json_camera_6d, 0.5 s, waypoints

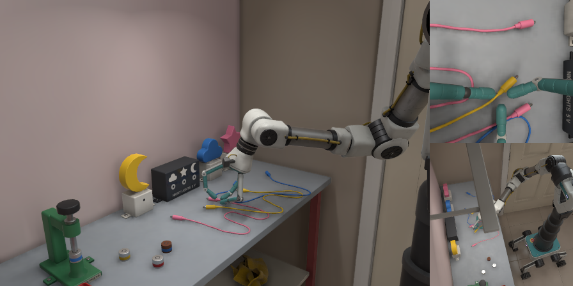R 4 197 1128, -41 86 29, -37 -45 81, 20, tips 0 -16 166, 14 8 167, -14 8 167. Base. Camera 520, -2 -96 -29
{"arm": {"position": [0.004, 0.197, 1.128], "rotation": [-0.831, -0.225, -0.509, -0.373, -0.455, 0.809], "gripper": 0.020, "thumb": [0.000, -0.016, 0.166], "index": [0.014, 0.008, 0.167], "middle": [-0.014, 0.008, 0.167]}, "base": [0.000, 0.000, 0.000]}

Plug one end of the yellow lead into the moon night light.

{"arm": {"position": [-0.007, 0.226, 1.140], "rotation": [-0.852, -0.177, -0.493, -0.386, -0.424, 0.819], "gripper": 0.020, "thumb": [0.000, -0.017, 0.168], "index": [0.014, 0.008, 0.167], "middle": [-0.014, 0.008, 0.167]}, "base": [0.000, 0.000, 0.000]}
